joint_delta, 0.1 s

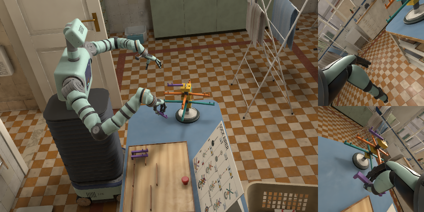R joints 41 60 -5 100 105 -100 22, 538 -321 190, 1 0 -100, 81 59 1, 8, tips 13 29 103, 20 48 105, 5 50 105. L joints 49 65 -33 122 80 -101 88, 505 241 150, 0 0 -100, -100 0 0, 81, tips 13 10 103, 18 -89 104, 3 -90 105. Torso joints 223. Base. Camera 599 -1637 1256, -4 79 -61, 99 -3 -10

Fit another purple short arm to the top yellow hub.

R607476415489380487717492t501509497i499494498m499497498 L498500500499498502498500 B500500500
